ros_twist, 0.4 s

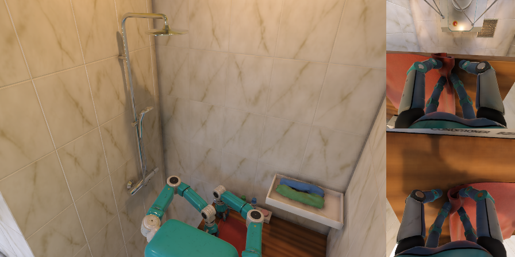R 487 16 23, 1 -15 -99, -70 -70 10, 45, tips 0 -30 123, 30 0 123, 0 29 127, -6 0 123. L 303 6 23, 0 -16 -99, -70 70 -12, 38, tips 0 30 123, 30 0 123, 0 -22 128, -7 0 123. Base. Camera -615 -357 1357, 77 42 -49, 47 -88 0

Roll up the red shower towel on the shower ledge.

right_twist: {linear: {x: 0.002, y: 0.010, z: 0.007}, angular: {x: 0.01, y: 0.00, z: 0.00}}
right_gripper: {position: 0.040}
right_thumb: {thumb_x: 0.000, thumb_y: 0.000, thumb_z: 0.000}
right_index: {index_x: 0.000, index_y: 0.000, index_z: 0.000}
right_middle: {middle_x: 0.000, middle_y: -0.006, middle_z: 0.000}
right_ring: {ring_x: 0.000, ring_y: 0.000, ring_z: 0.000}
left_twist: {linear: {x: 0.003, y: 0.013, z: 0.007}, angular: {x: 0.03, y: -0.01, z: 0.00}}
left_gripper: {position: 0.021}
left_thumb: {thumb_x: 0.000, thumb_y: 0.000, thumb_z: 0.000}
left_index: {index_x: 0.000, index_y: 0.000, index_z: 0.000}
left_middle: {middle_x: 0.000, middle_y: 0.010, middle_z: -0.004}
left_ring: {ring_x: 0.000, ring_y: 0.000, ring_z: 0.000}
cmd_vel: {linear: {x: 0.000, y: 0.000}, angular: {z: 0.000}}
